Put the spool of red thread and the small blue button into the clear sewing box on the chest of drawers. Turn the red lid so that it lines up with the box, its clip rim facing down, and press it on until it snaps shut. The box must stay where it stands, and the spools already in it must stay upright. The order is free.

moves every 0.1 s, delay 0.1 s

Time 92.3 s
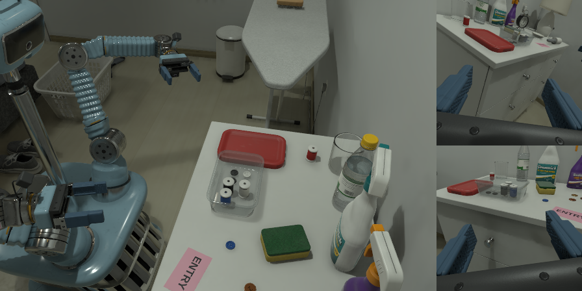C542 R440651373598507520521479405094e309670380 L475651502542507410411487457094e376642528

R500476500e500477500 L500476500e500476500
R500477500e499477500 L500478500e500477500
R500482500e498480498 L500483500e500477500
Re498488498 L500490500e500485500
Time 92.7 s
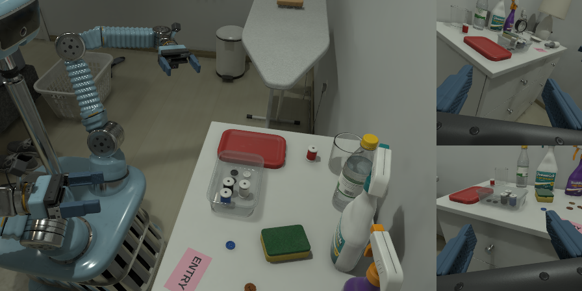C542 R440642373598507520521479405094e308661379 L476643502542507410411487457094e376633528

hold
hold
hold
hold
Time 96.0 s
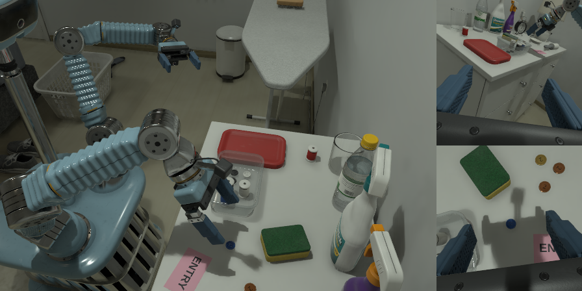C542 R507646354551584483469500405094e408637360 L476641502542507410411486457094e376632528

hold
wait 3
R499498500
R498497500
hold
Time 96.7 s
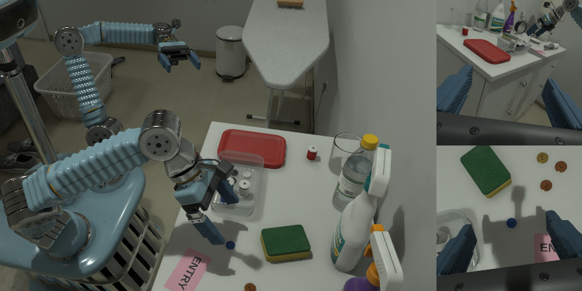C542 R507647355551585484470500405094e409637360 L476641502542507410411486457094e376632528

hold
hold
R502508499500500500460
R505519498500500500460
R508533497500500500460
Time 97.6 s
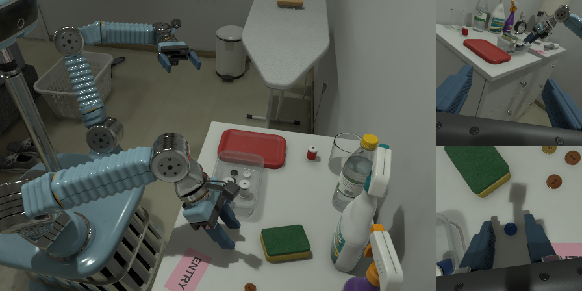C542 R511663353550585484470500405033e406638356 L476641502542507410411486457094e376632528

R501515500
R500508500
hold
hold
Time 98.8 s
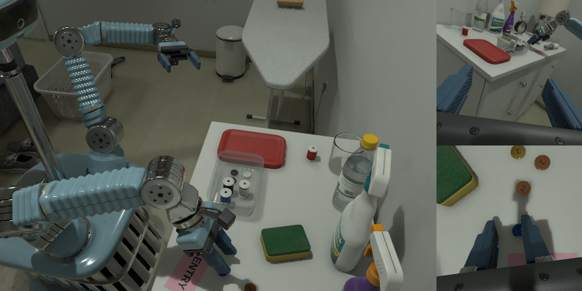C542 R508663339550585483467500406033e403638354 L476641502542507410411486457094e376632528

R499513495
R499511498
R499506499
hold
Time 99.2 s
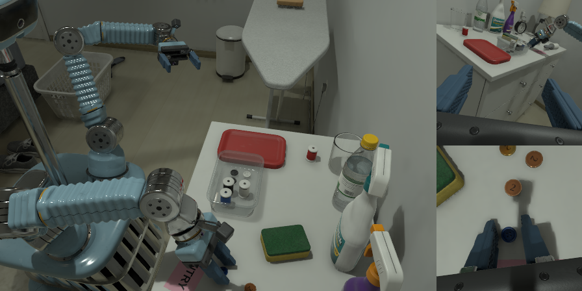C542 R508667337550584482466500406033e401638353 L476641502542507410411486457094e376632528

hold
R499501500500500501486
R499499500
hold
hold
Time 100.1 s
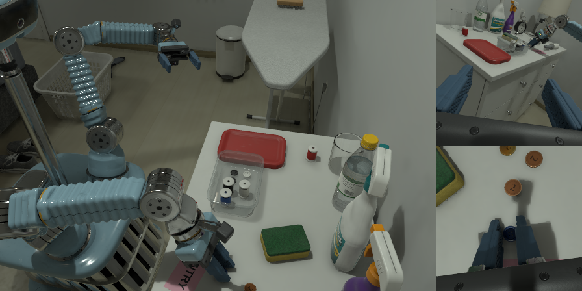C542 R508667337550585482466500406021e402638353 L476641502542507410411486457094e376632528

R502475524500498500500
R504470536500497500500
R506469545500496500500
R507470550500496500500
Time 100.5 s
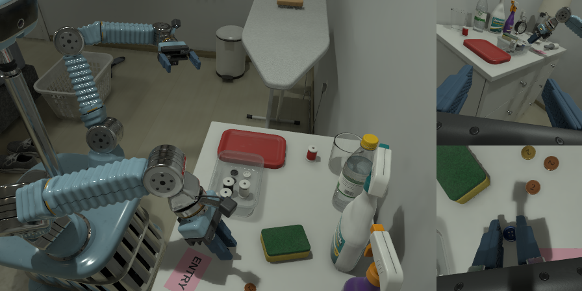C542 R509656349550585484470500405021e407638357 L476641502542507410411486457094e376632528

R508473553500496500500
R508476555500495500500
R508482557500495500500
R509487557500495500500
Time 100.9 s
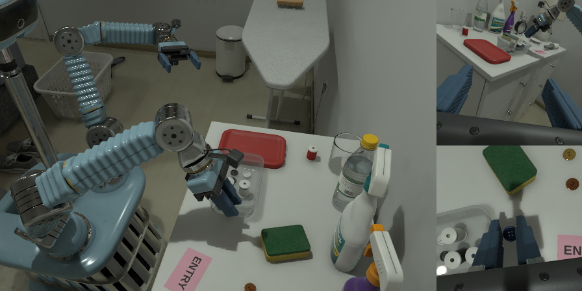C542 R513648370551585487476500403021e415638365 L476641502542507410411486457094e376632528

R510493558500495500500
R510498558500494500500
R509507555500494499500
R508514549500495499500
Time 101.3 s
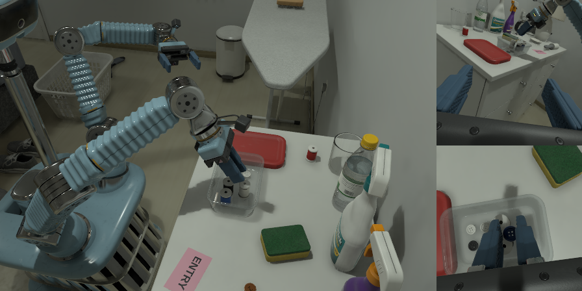C542 R516647389551585490481499402021e421639372 L476641502542507410411486457094e376632528

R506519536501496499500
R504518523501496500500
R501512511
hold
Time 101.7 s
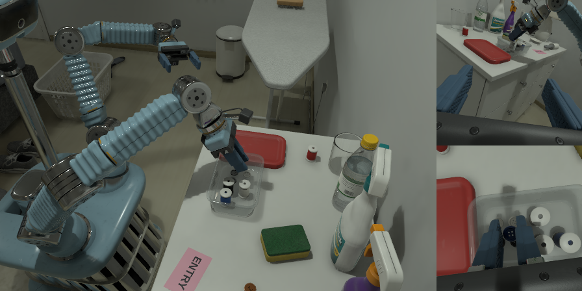C542 R519654402552585493487500401021e424640375 L476641503542507410411486457094e376632528

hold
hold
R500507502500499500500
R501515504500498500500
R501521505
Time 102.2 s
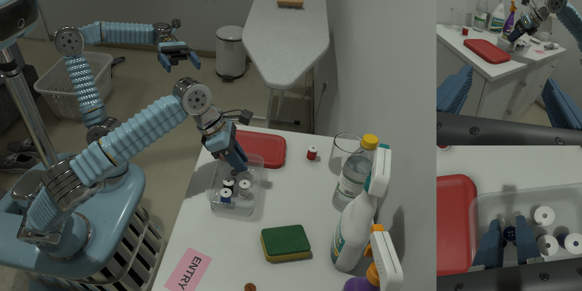C542 R519656403552585494488500401021e424640373 L476641503542507410411486457094e376632528

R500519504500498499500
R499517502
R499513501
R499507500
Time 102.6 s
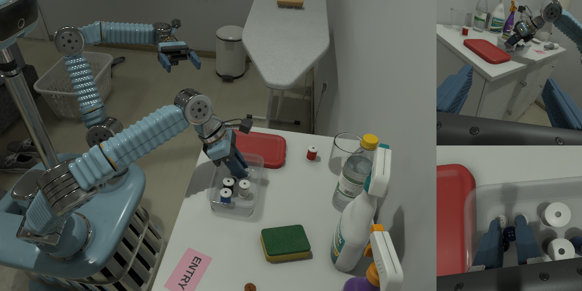C542 R520664404553585494490500401021e422640371 L476641503542507410411486457094e376632528

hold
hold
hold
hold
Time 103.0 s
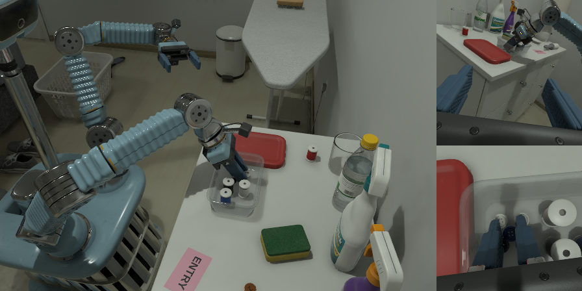C542 R520665404553585495490500400021e422640370 L476641503542507410411486457094e376632528

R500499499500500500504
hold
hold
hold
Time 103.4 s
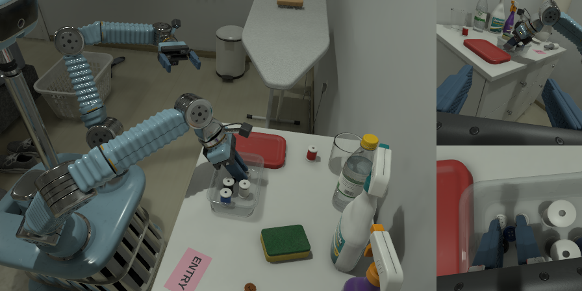C542 R520665404553585495490500400021e422640370 L476641503542507410411486457094e376632528

R499499500
hold
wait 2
R499496499
R499490499
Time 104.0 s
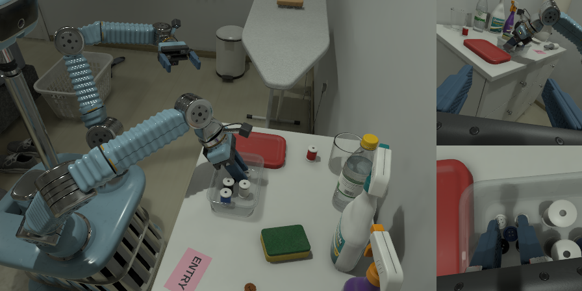C542 R520665404553585495490500400025e422640371 L476641503542507410411486457094e376632528

R498482498500499500500
R495472496500497500500
R491465491500495500500
R482461483500493501500
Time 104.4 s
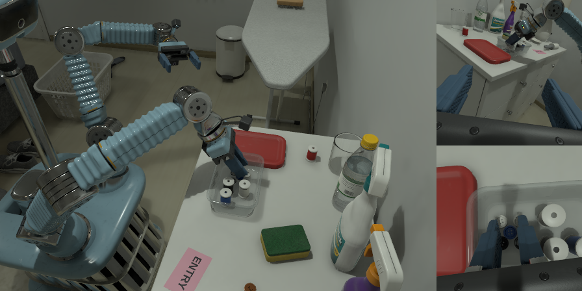C542 R518656403553585496493500400025e422639372 L476642503542507410411486457094e376632528

R474462475500492501500
R466469467500492501500
R461477463500492501500e465491476
R458484461500492501500
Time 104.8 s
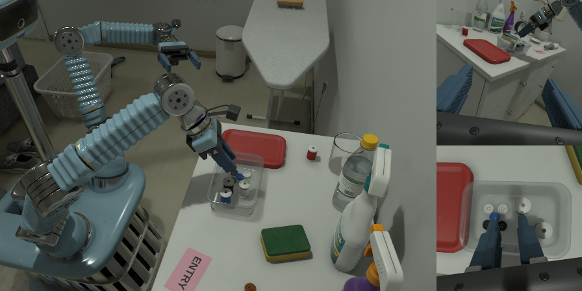C542 R507645392552585502504500400025e413636367 L476641503542507410411486457094e376632528

R458488460500493501500
R457491459500493501500
R457492459500494501500
R457494459500494501500
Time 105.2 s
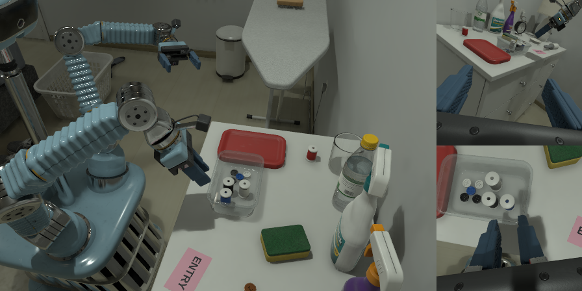C542 R494642379551586506512500401025e399633362 L476641502542507410411486457094e376632528

R461494463500494501500
R471496473e472492513
R482497484500498501500e486497506
R490499491500499501500e495501498
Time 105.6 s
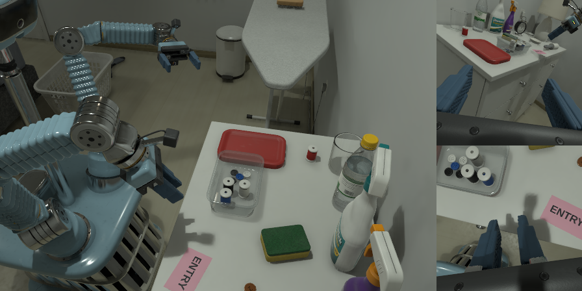C542 R480640367550586509519500402025e381628366 L476641502542507410411486457094e376632528

R491499491500499501500e495501495
R489498491e494502493
R488498490500499500500e493504489
R489497491500498500500e495506485
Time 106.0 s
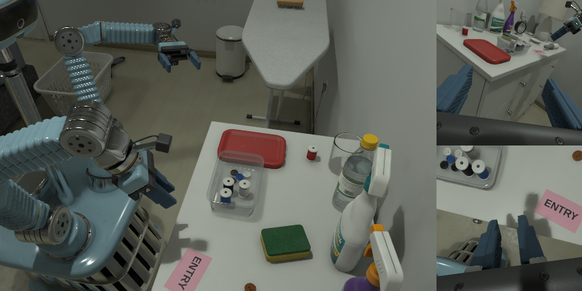C542 R477640363549587510520500402025e379629364 L476642502542507410411486457094e376632528

R489497491e496509481
R486497489500498500500e497512475
R486498488e496513475
R490498491
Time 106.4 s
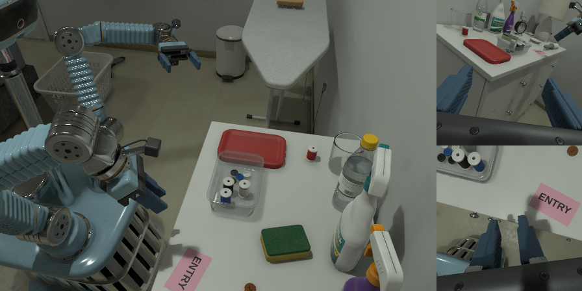C542 R473639359549586511522500403025e378633355 L476641502542507410411486457094e376632528

hold
R498499500500499501500
hold
hold
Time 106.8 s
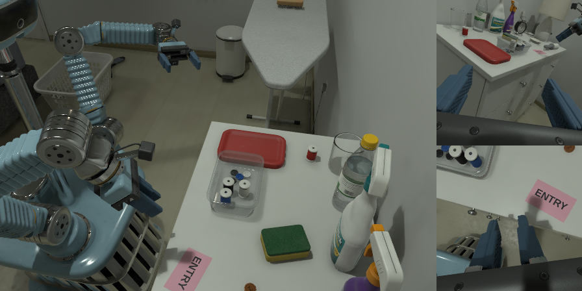C542 R472639359548587512523500403025e378634354 L476641502542507410411486457094e376632528

hold
L502497500500499499500
L510493500500498497500
L523486499499495494500
L538478499499492491500
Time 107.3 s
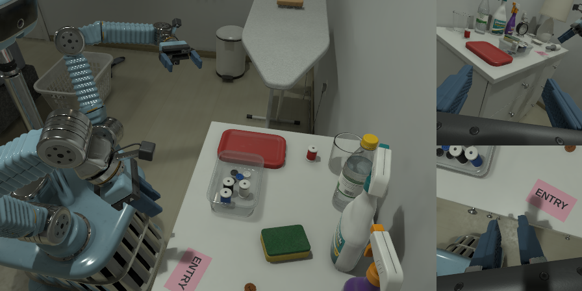C542 R472639359548587512523500403025e378634354 L478640502544506410411488456094e376632528

L552469498498489487500
L565461497497486485500
L577454494496483483500
L585449491495480483500
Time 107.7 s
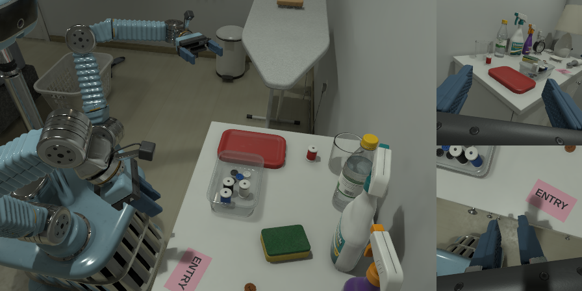C542 R472639359548587512523500403025e378634354 L502627501558494419419503442094e390629529

L590447486493477484500
L591449481491475487500
L591455475490474491500
L587467468490475497500
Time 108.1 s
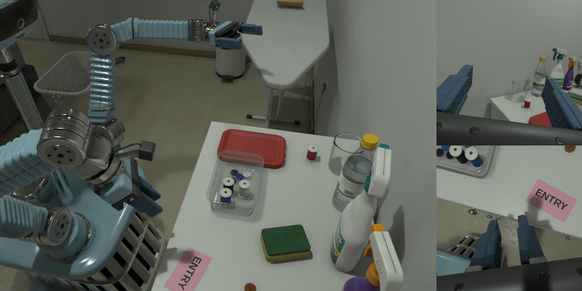C542 R472639359549587512523500403025e377634354 L532610495574478437437509423094e406628527

L581482460491477503500
L572498453492479510500
L563513449495481515500
L550525449500484519500
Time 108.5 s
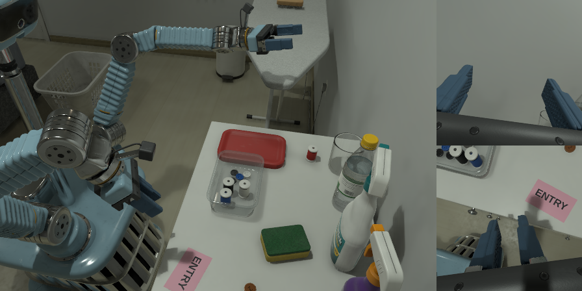C542 R472639359549587512523500403025e377634354 L565607477591480465463496407094e433632513

L537534448504488522500e540515456
L525540447507491524500e535516456
L513544441509497524500e529516454
L501545439509501524500e525517458
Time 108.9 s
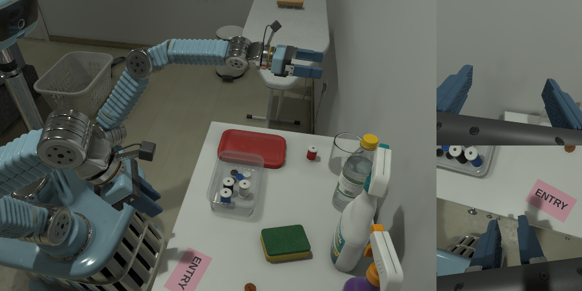C542 R472639358548587512523500403025e377634354 L576621457596510475476495403094e447638497

L492543439509505522500e520517461
L485540443509507520500e516516466
L482535449508509517500e513513470
L482528457506509515500e510512475
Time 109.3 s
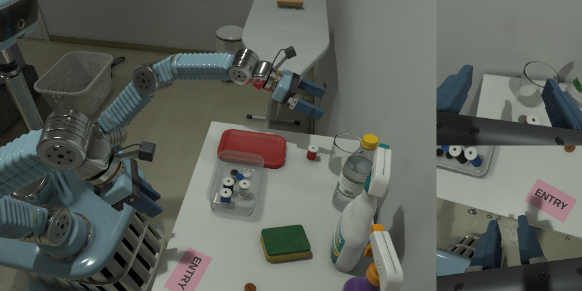C542 R472639358548587512523500403025e378634354 L572637435588538471469499405094e452643484

L483521466505508512500e508510480
L487514478504505508500e506508486
L492507488502503504500
hold
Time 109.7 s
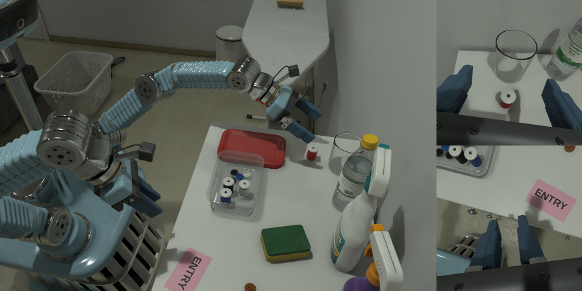C542 R472639358548587512523500403025e377634354 L567643425581549467462500407094e454645479

hold
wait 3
L499497502
L498497503
hold
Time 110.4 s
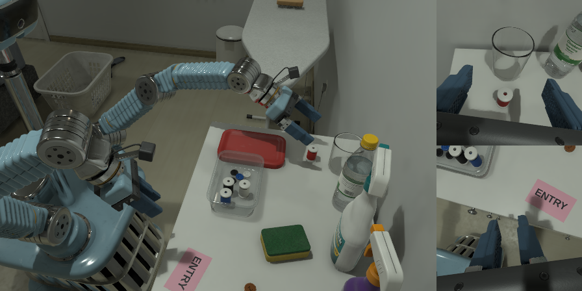C542 R472639358548587512523500403025e377634354 L567643425580549466461500408094e454646479

hold
hold
L502505500500500501460
L504512499501500502460
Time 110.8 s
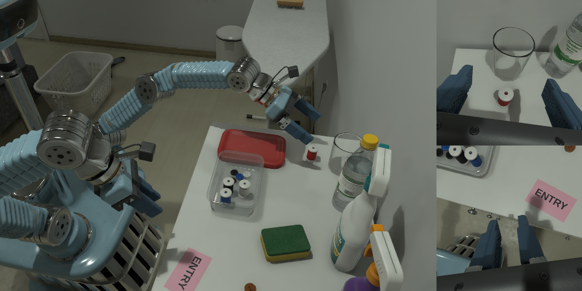C542 R472639358548587512523500403025e377634354 L567644425580550466461500408093e454646479

L507521497501500503460e513512497
L508524496502500504465e514516498
L507522498e513513499
L504518498501500503500e508508499
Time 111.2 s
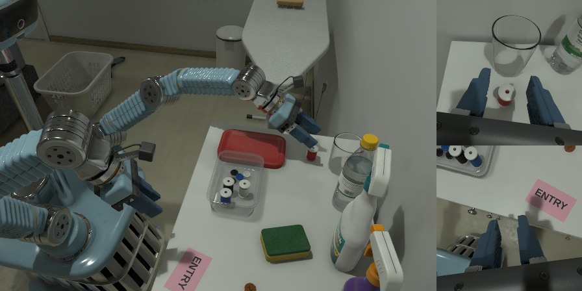C542 R472639358548587512523500403025e377634354 L569651423578554467461500408044e457649478

L501512499e504504502
L500510499
L500506501
hold
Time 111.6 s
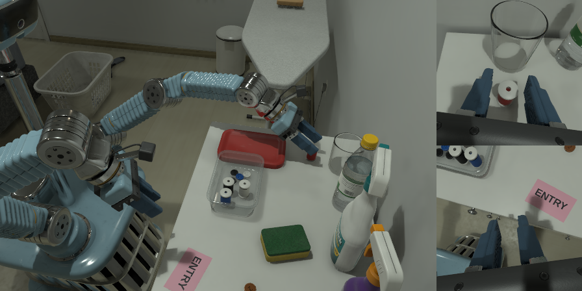C542 R472639358548587512523500403025e377634354 L570657423577555468461500408044e459650479

hold
hold
L499498501500500500481
hold
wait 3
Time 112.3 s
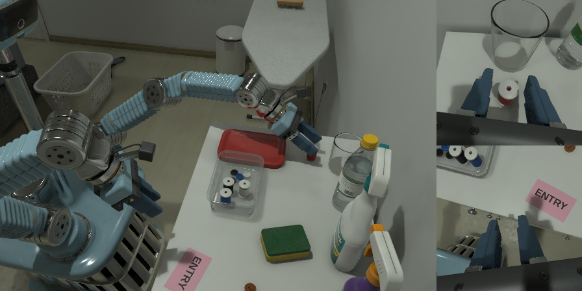C542 R472639358548587512523500403025e377634354 L570657423577555468461500408035e459650479

hold
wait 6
L496495498500501500500
L490488493500503500500e501501500
L480481484500507500500
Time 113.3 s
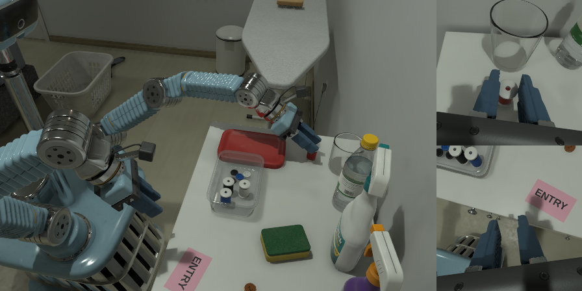C542 R472639358548587512523500403025e377634354 L569656422576555467460500408027e459650479

L469476475500511500500
L460475466500514500500
L454475461500516500500
L452477460500517500500
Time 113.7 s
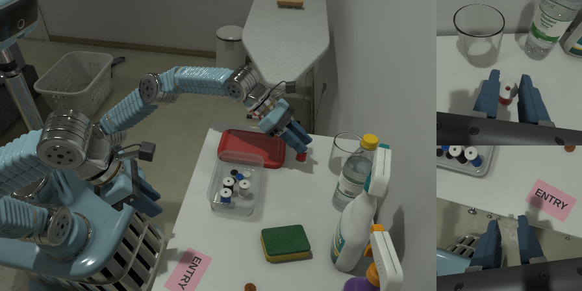C542 R472639358548587512523500403025e377634354 L556647410570556455446500416027e455646480

L451478459499517500500
L450482458499517500500
L450486458500518500500e496497498
L450491458500518500500e499500498
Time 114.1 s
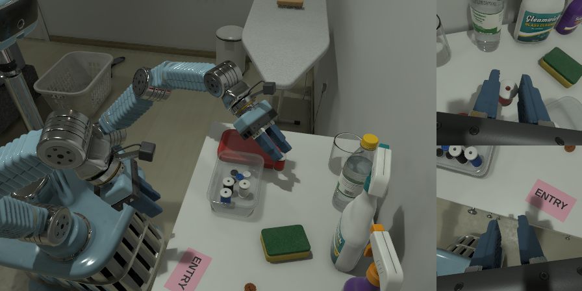C542 R472639358548587512523500403025e377634354 L537641394559555441429500430027e451643479

L452497459500518500500
L457502463500516501500
L465503470500513501500
L477502481499508500500
